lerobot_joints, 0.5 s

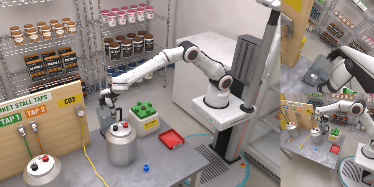R joints 7 42 69 -62 78 72, 756 -208 194, 1 0 -100, 8 -100 0, 108, tips 21 3 177, 34 133 178, 8 132 178, -14 61 79, -31 59 72. Torso joints 463. Base. Camera 1150 932 1120, -40 -73 -56, -88 48 0
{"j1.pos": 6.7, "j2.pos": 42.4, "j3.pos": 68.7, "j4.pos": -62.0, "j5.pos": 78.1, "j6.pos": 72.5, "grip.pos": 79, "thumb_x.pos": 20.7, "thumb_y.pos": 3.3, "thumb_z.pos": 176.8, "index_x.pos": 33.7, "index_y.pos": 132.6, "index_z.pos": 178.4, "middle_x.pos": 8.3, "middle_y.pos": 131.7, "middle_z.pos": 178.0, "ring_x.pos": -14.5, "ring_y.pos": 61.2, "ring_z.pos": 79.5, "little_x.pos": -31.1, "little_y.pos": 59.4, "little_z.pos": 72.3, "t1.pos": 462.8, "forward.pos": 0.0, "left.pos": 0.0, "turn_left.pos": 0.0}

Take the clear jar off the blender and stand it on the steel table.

{"j1.pos": 6.8, "j2.pos": 41.0, "j3.pos": 67.9, "j4.pos": -62.2, "j5.pos": 80.1, "j6.pos": 70.2, "grip.pos": 88, "thumb_x.pos": 20.9, "thumb_y.pos": -4.5, "thumb_z.pos": 176.6, "index_x.pos": 33.6, "index_y.pos": 138.2, "index_z.pos": 178.3, "middle_x.pos": 8.1, "middle_y.pos": 137.1, "middle_z.pos": 177.9, "ring_x.pos": -14.5, "ring_y.pos": 60.3, "ring_z.pos": 81.6, "little_x.pos": -31.2, "little_y.pos": 58.4, "little_z.pos": 74.6, "t1.pos": 463.0, "forward.pos": 0.1, "left.pos": 0.1, "turn_left.pos": 0.0}
